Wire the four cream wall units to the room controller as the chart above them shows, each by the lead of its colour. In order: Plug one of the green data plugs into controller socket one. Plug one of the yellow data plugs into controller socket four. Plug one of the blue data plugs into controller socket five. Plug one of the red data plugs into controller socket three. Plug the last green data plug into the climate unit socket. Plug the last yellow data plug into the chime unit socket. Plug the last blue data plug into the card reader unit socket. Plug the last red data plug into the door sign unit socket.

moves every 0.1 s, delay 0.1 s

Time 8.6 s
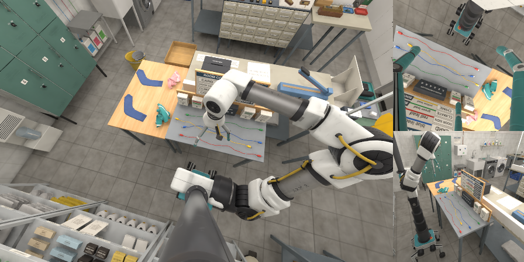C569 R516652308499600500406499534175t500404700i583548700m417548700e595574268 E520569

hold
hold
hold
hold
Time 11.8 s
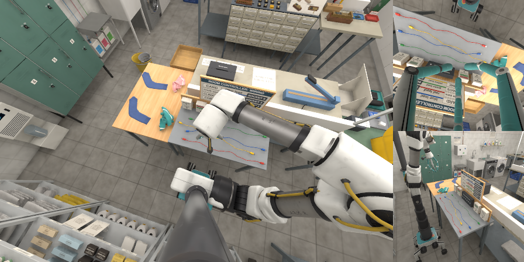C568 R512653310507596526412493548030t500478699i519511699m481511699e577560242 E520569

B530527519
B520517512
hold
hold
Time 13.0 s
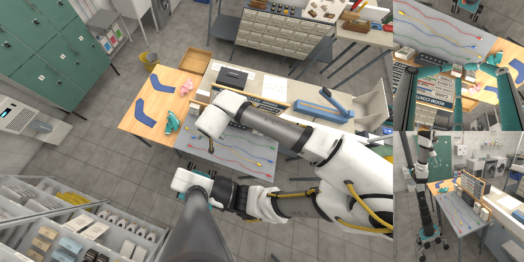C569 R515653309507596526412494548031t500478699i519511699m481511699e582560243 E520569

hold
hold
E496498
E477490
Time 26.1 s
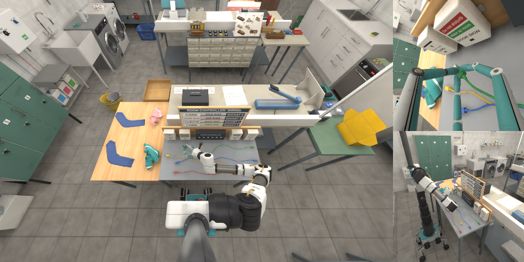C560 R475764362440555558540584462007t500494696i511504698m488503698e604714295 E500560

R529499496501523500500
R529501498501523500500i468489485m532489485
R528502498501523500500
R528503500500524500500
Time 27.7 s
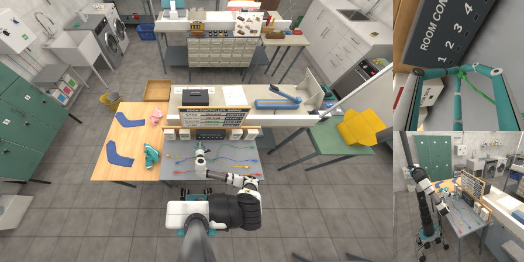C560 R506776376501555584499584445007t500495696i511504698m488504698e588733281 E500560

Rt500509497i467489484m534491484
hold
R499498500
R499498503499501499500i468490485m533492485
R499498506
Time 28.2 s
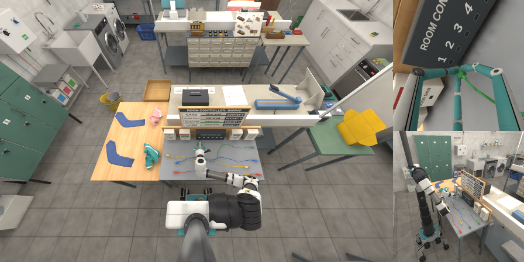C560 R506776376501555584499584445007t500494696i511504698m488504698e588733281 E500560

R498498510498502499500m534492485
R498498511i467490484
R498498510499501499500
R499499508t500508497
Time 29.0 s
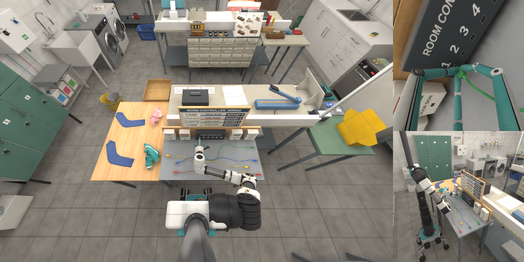C560 R506776383503556582500583444007t500495696i511504698m489505698e585733285 E500560

R499499505t500507498
Ri466490484
hold
Ri466490484
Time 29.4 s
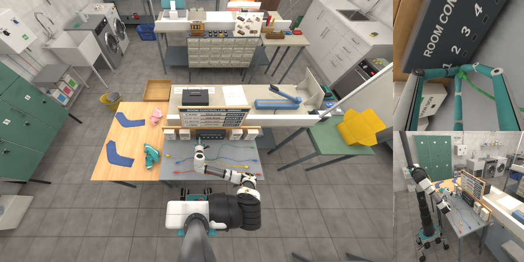C560 R506776384503556582500583444007t500495696i511505698m489505698e584733286 E500560

hold
Rt500506498
Ri466491484
Rt500505498i475491489m525491489
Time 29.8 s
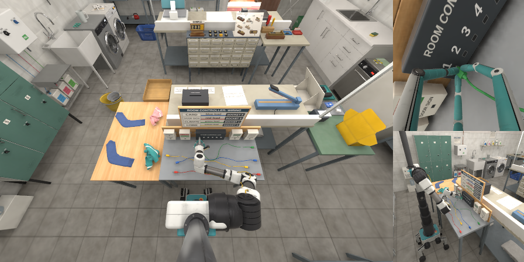C560 R506776384503556582500583444007t500495696i511505698m489505698e584733286 E500560

Rt500502499i491497497m509497497
R499499500t500499500i501500500m500501500
R499499499i501500500m499501500
R499500497501500500500t500498500i501500500
R500501491505499500500
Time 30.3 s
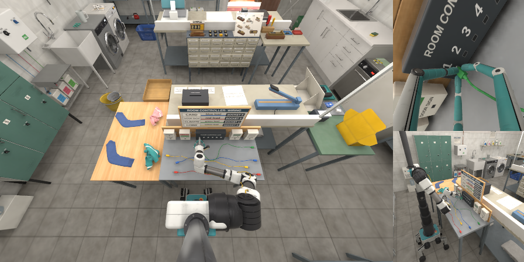C560 R506776384503556583499583444011t500494696i514506699m486507699e584733286 E500560

R500502484510499500500
R500505480513498501500
R499506480514498501500
R499505486
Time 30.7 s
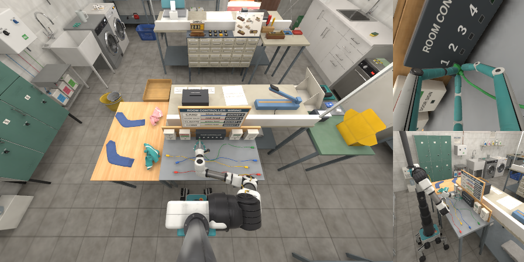C560 R507776379502547588500588453012t500493696i514506699m487507699e586734281 E500560

R498502493505499500500i499500500
R499499498t500496502i500501500
Rt500494504i498501501m501501501
Rt500497503i496500501m503499501
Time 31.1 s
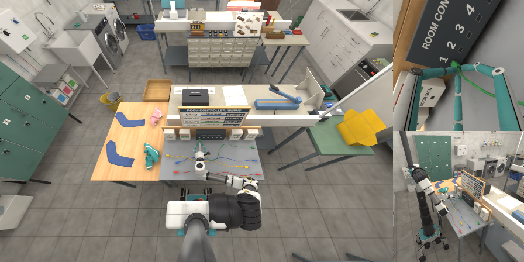C560 R506777377501541591500591459014t500490697i513506699m487507698e587735278 E500560

Rt500501502
Rt500503500i496498500m504498500
Rt500504499i495496498m505497498
Rt500511496i486492494m513492495
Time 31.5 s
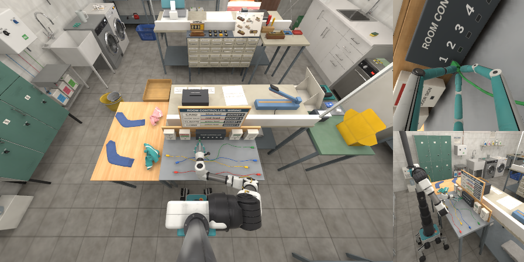C560 R506777377501541591500591459008t500490699i509505700m491505699e587735278 E500560

R499499500t500502500i497498499m502499500
R499498503t500505498i493496497m507497497
R499498507t500508497i488493495m511494495
R499497511t500510496i484491493m515492494
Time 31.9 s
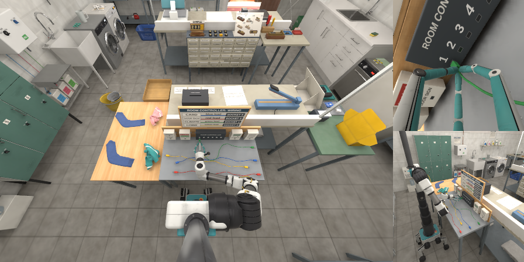C560 R506777378501541591500591459003t500494698i507504699m492505698e587735279 E500560

R500496513t500513495i479488491m520488492
R500495515t500517492i473484486m526484487
R500495516t500517493i472483486m527483487
R499496513i473483486
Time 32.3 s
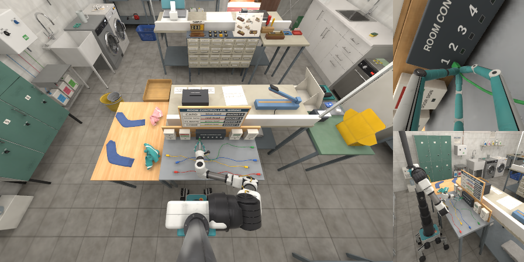C560 R506776381501541591500591459000t500498696i506506698m493505698e587734281 E500560

R500496513t500516494i472482486m528483486
Ri471481485
Rt500513494i472481485m527484486
Rt500512495i473481486m526484487
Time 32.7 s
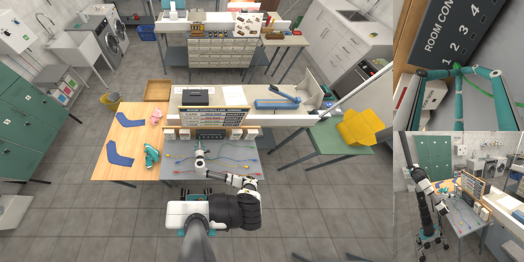C560 R506776381500542591500591458000t500500695i507507698m493505698e586734282 E500560

Ri474481487
hold
R501498511
R501499508
R501501504
R500501500t500504498i482487491m517489492
R500501497t500490502i499497498m501499498
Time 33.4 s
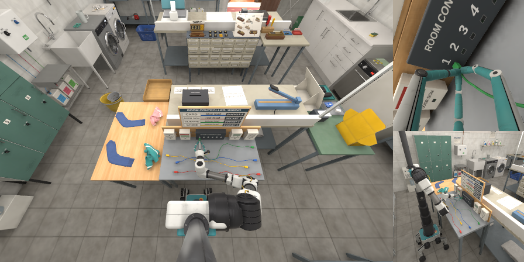C560 R506776381501541591500591459000t500500695i507506698m493504698e587734281 E500560

R500500495t500481504i510504501m489508502
R500497493t500481504i513506502m487511503
R499491489m488510503
R499483487500499500500t500497500i504502500m496503500
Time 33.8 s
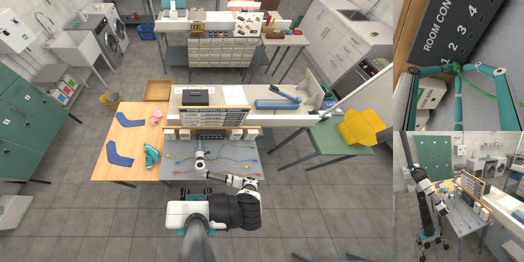C560 R506776378501541591500591459028t500479700i517510700m482510700e587734279 E500560

R497476482500493500500m500500499
R494473477499487499500
R485478474498481498500m501499500
R475485474498479498500
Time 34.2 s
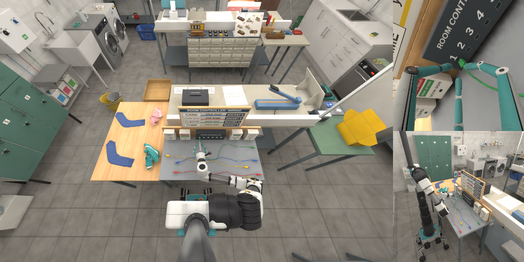C560 R503767371489542590506591458031t500478699i519511699m481511699e595731277 E500560

R466493478498477498500
R461496482498477498500
R459498485498476498500e510485517
R459498487498476499500
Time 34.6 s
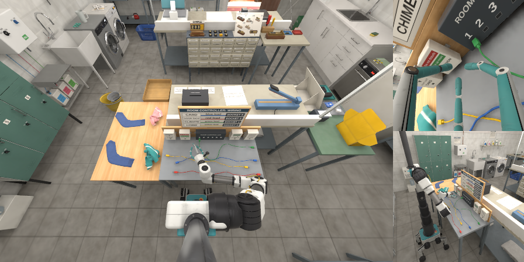C560 R491766364469545584519589459031t500478699i519511699m481511699e599728279 E500560

R459498488498476499500
R458498488497476498500
R457499489497476498500
R457499490497476498500
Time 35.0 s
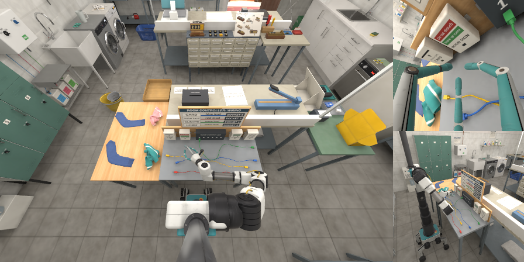C560 R473766358445548568533588465031t500478699i519511699m481511699e599722289 E500560

R458500491497477498500
R458500490498477498500
R457502490497476498500
R457505491497476498500
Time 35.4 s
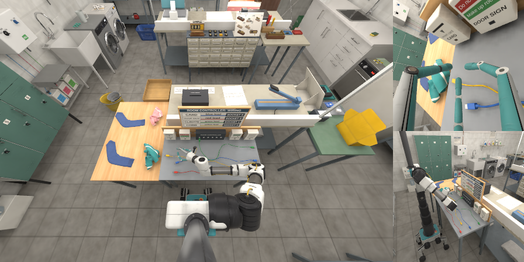C560 R457767354429551549544586474031t500478699i519511699m481511699e594716302 E500560

R459510492497476498500
R462517493497477498500
R469524495498480498500
R475528497498485499500
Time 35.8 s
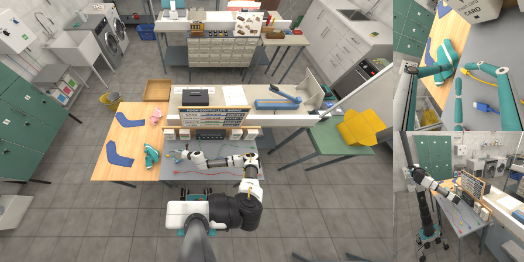C560 R444772350420554528551584483031t500478699i519511699m481511699e588709312 E500560

R483525499499491499500
R489519499
R494510499
R497505498
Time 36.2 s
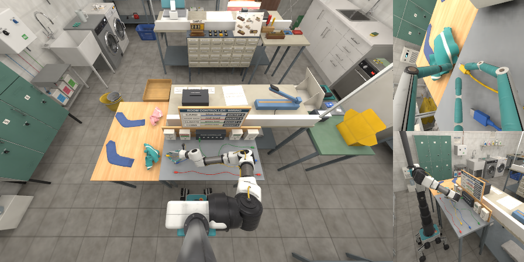C560 R438781349418555519553584488031t500478699i519511699m481511699e580709317 E500560

hold
hold
hold
R496501502500495500500
R493503505500490500500
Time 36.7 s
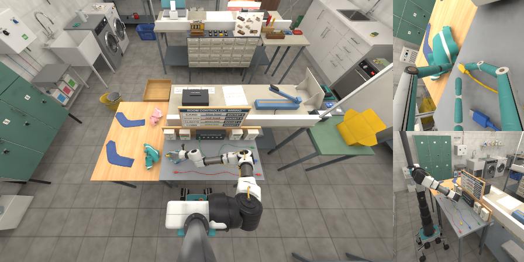C560 R438781349418555519553584488031t500478699i519511699m481511699e579709317 E500560

R491506506500491500500
R491509504
R492511500
R493512499
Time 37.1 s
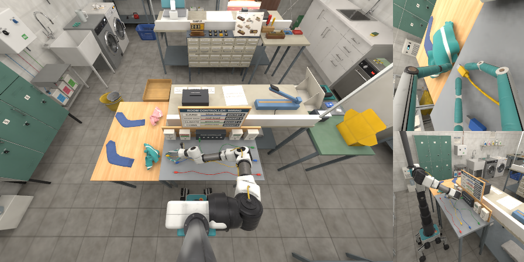C560 R435784350417555511554584493031t500478699i519511699m481511699e575706321 E500560

R495510500
R496507500
hold
R499502499
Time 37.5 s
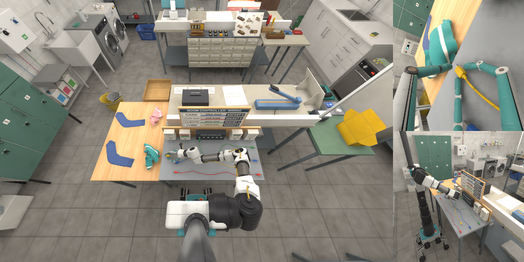C560 R433787351417555511554584493029t500478699i519509699m482509699e572708321 E500560

Rm499502501
Rt500505500i496500501m504499501
Rt500511500i491497501m509497501
Rt500512500i490496500m510496500
Rt500504499i494499498m507498498
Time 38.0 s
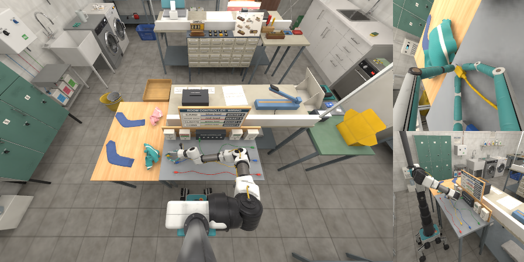C560 R433787351417555511554584493016t500487699i514506700m487506700e572709321 E500560

Rt500507496i486494494m515494493
Rt500514493i476488489m525488488
Rt500519492i470485486m530485485
Rt500516493i469486485
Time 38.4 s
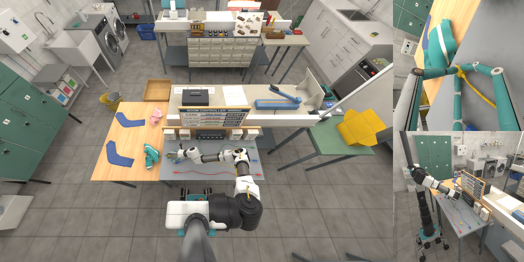C560 R433787351417555511554584493008t500493696i513503699m489503698e572709320 E500560

Ri469487485m530486485
Rt500514494
hold
Rt500513495m530487485
hold
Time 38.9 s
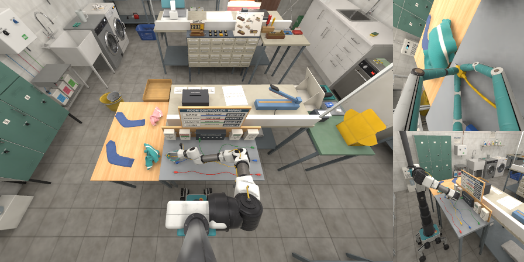C560 R433787351417555511554584493007t500494696i512504698m489503698e572709320 E500560

hold
R501494499i468488485m531487485
R503487499
R508474499500502500500
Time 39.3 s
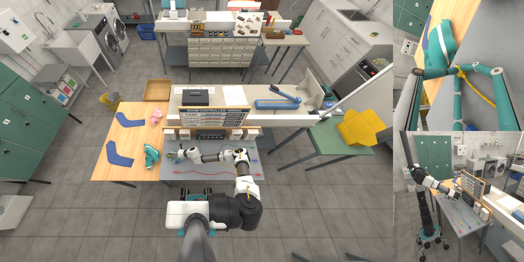C560 R434786351417555511554584493007t500494696i512504698m489503698e573707321 E500560

R514465499500505500500
R523460499500511500500
R532461500500517500500e542501480
R541469502500522500500e546512468
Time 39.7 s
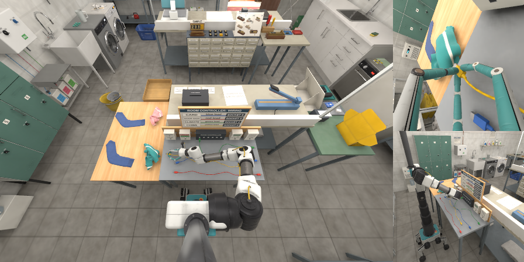C560 R439776351418555516554584489007t500494696i512504698m489503698e580703321 E500560

R548479503500523500500
R552488504501524500500i467489484m532488485
R553492505501523500500
R553495505501524500500
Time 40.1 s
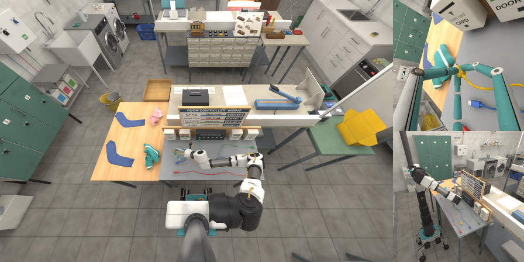C560 R455768354425555537549584475007t500494696i512504698m489503698e595707310 E500560

R553496505500524500500
R552497505500524500500
R552498506500523500500
R552499506501523500500t500512496m533489485
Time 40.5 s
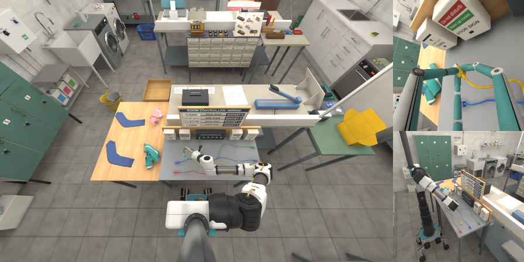C560 R475766357439555557540583462007t500494696i512504698m489503698e605712296 E500560

R552499506501523500500
R551500506501524500500
R551500507501524500500
R551501508500524500500i466490484
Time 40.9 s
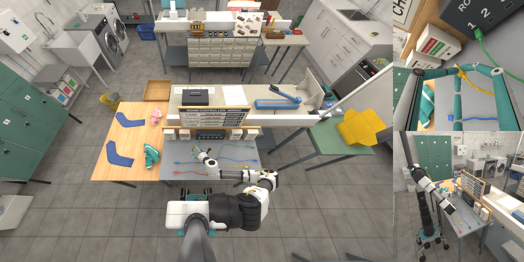C560 R496766361458555572527584453007t500494696i512504698m489504698e611713285 E500560

R551501508500524500500
R551503508500524500500
R550504510501523499500t500511496i467489485m534490484
R548509513501521499500
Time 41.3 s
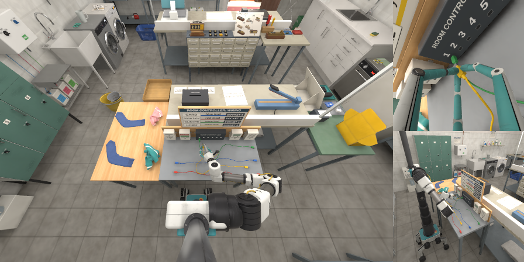C560 R516767365480555581512584446007t500495696i511505698m489504699e614714279 E500560

R543515517500518499500
R532518523500512499500i467489484
R520518526t500510496
R509514523500502500500
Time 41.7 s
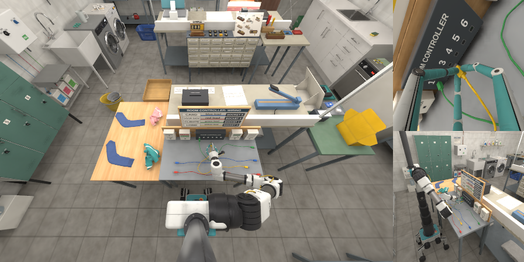C560 R534772372500555584500584445007t500495696i512505698m489504698e614715277 E500560

R503508517m534491484
R499503509
hold
R499499500
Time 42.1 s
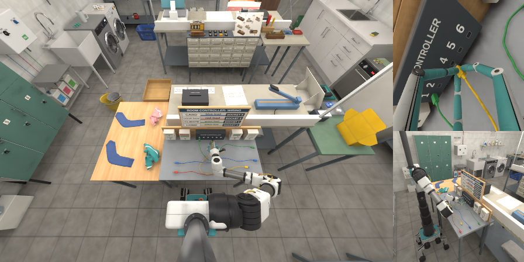C560 R536776378500555584500584445007t500495696i512505698m489504698e613716278 E500560

Rt500509497
hold
hold
R499498500499498499500
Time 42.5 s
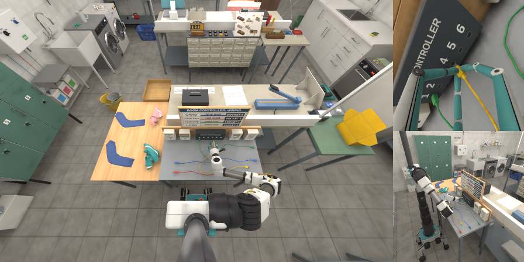C560 R536776378500555584500584445007t500495696i512505698m489504698e613715278 E500560

R499498501498496499500
R500497503498495499500
R500498504497494500500t500509497m535492484
R499498506
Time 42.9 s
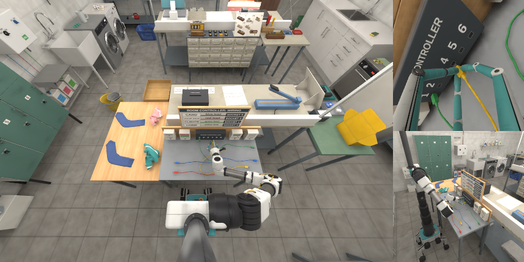C560 R536776379498556583502583444007t500495696i512505698m489504698e614714279 E500560

R499498507
R499499506i466489484
R499499506t500508497
R499499506
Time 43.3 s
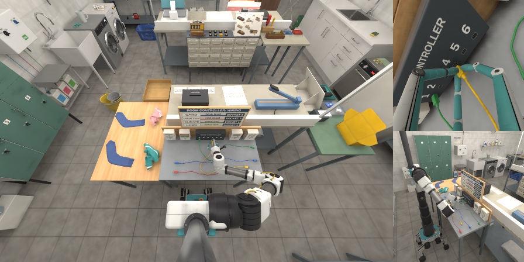C560 R536776381495558581504582442007t500495696i512505698m489504699e615712280 E500560

R499499506
R499499506
hold
Rt500507498
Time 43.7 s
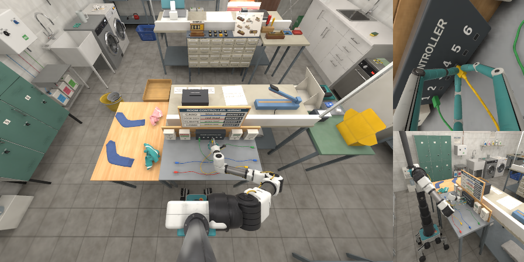C560 R535776383495558581504582442007t500495696i512505698m490505698e614712281 E500560

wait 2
R499499501t500503499i482494493m518495493
R499499500t500500499i500500501m500500501
R499499499t500499500i501500500m499500500
R499499497501500500500t500498500i501501500m499501500
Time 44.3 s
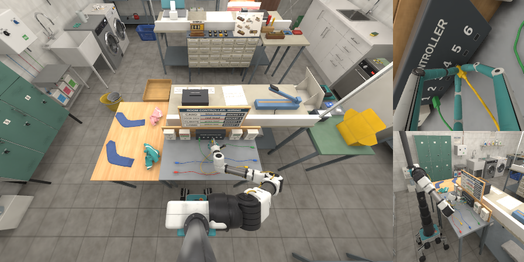C560 R535776383495558581504582442009t500494696i513506699m489505699e614712281 E500560

R499500491506502500500t500498500i501501499
R499502485511504500500m500501499
R498505481514506501500
R498506482515506501500e492516484
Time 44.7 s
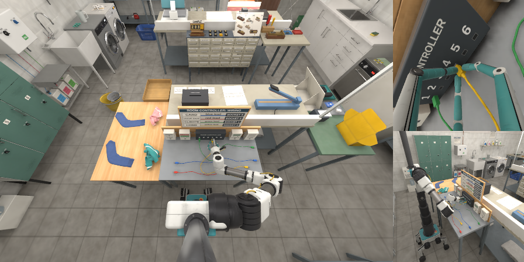C560 R536776381496553585503585447013t500492696i515507699m487506699e614714278 E500560

R498505487t500499500i499499500
R498503493506501500500t500496502i499500501m499501501
Rt500494503
Rt500496503i499501501m501500501
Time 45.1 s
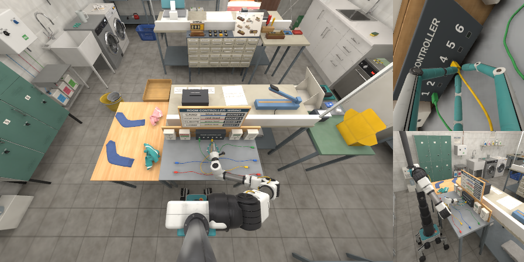C560 R536777377500541591500591459014t500491697i514507699m487507699e611719274 E500560

Rt500501501i496499500m504498500
Rt500504500i495498500m504498500
Rt500504500m504498500
Rt500503499i496497498m505498498
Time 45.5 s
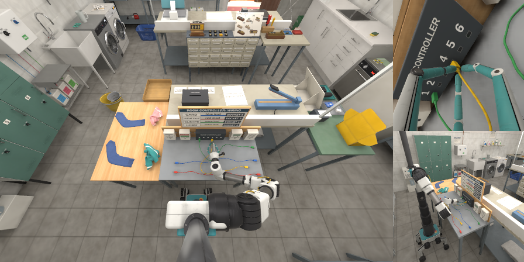C560 R536777377500541591500591459011t500489699i511506699m489506699e611719274 E500560

Rt500510496i487492494m514492494
R499498500t500502500i497498499m503498499
R499498503t500505499i493497498m507496498
R499497507
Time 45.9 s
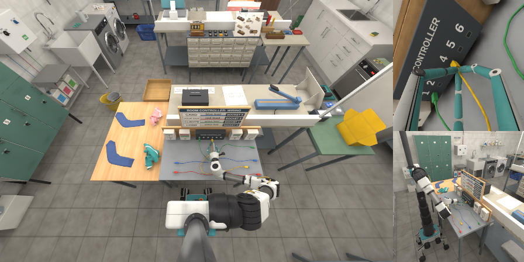C560 R536777377500541591500591459004t500492698i508504698m493504698e611719274 E500560

R499497510
R500496513i492495497m508494497
R500495515t500504498i490493496m509493496
R500495516t500504499i489492496m511492496
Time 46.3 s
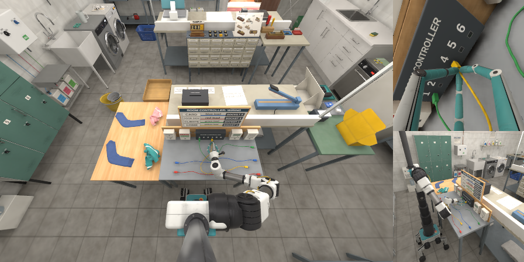C560 R535777379500541591500591459003t500496697i508506698m493506699e611719276 E500560

R500495515t500503499i487491495m512491495
Rm513492495
R500496511t500498501i492494497m507495497
hold
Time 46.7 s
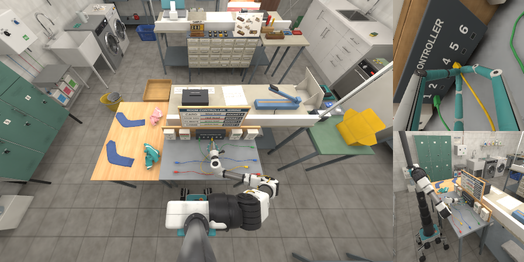C560 R535776381500541591500591459001t500499696i508507699m493506699e611719278 E500560

hold
hold
R500499506
R500501502t500497502
R500501499t500493503i496496499m503496499
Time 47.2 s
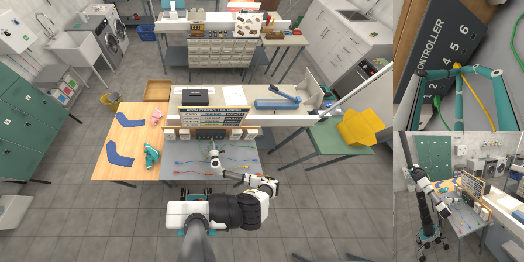C560 R535776381500542591500591458002t500499695i508507698m492506698e611719278 E500560

R500501496t500486503i504501500m495502500
R500499494t500481503i510505501m490506501
R500496492t500482503i510506501m489507501
R499490489t500493501m494504501
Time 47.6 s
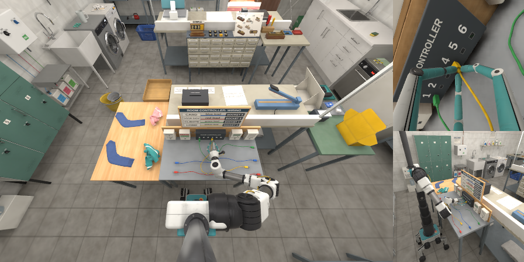C560 R535776379500541591500591459017t500485698i513507699m488507699e611719275 E500560

R500484486500501500500i502501500
R503476480499506500500
R508472474499512501500
R520477471499517501500
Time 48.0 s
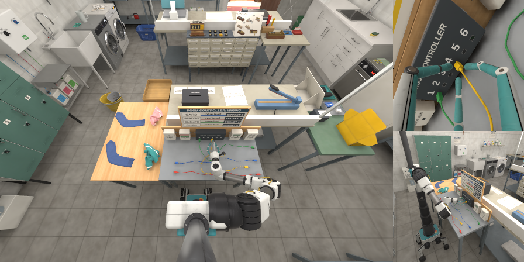C560 R536772374502541591499591459031t500478699i519511699m481511700e613718273 E500560

R532487472499521501500
R541494475498523501500
R544497479498524502500e501503489
R546498482498524502500e502501491
